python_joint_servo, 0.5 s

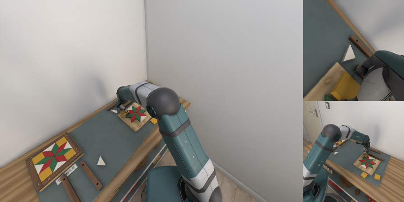R joints -42 36 87 31 -12, 510 419 68, -5 -22 -97, 60 77 -21, 29, tips 15 15 124, 15 76 125, 7 43 69. Torso joints 546. Base. Camera 21 178 680, 71 4 -71, 6 -100 0
arm.servo_j([-0.737, 0.631, 1.527, 0.540, -0.212])
arm.gripper.move(0.029)
arm.move_thumb(0.015, 0.015, 0.124)
arm.move_index(0.015, 0.076, 0.125)
arm.move_middle(0.007, 0.043, 0.069)
torso.move(0.546)
base.move(0.000, 0.000, 0.000)

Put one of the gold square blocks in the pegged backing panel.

arm.servo_j([-0.735, 0.648, 1.515, 0.543, -0.181])
arm.gripper.move(0.015)
arm.move_thumb(0.015, 0.019, 0.124)
arm.move_index(0.015, 0.071, 0.125)
